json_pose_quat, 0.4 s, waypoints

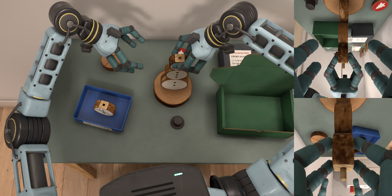R 465 -174 218, 10 48 -87, -98 20 0, 23, tips 19 -19 131, 19 20 131, -19 20 131, -19 -19 131. L 498 -47 240, -20 -70 -68, 96 -27 -1, 65, tips 19 41 131, 19 -41 131, -19 -41 131, -19 41 131. Base. Camera 88 17 975, 35 -9 -93, -21 -98 1
{"right": {"position": [0.465, -0.174, 0.218], "rotation": [0.198, -0.611, 0.750, 0.161], "gripper": 0.023, "thumb": [0.019, -0.019, 0.131], "index": [0.019, 0.020, 0.131], "middle": [-0.019, 0.020, 0.131], "ring": [-0.019, -0.019, 0.131]}, "left": {"position": [0.498, -0.047, 0.240], "rotation": [0.238, 0.730, 0.556, -0.318], "gripper": 0.065, "thumb": [0.019, 0.041, 0.131], "index": [0.019, -0.041, 0.131], "middle": [-0.019, -0.041, 0.131], "ring": [-0.019, 0.041, 0.131]}, "base": [0.000, 0.000, 0.000]}

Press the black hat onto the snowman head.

{"right": {"position": [0.465, -0.173, 0.217], "rotation": [0.197, -0.611, 0.750, 0.162], "gripper": 0.037, "thumb": [0.019, -0.026, 0.131], "index": [0.019, 0.026, 0.131], "middle": [-0.019, 0.026, 0.131], "ring": [-0.019, -0.027, 0.131]}, "left": {"gripper": 0.066}}
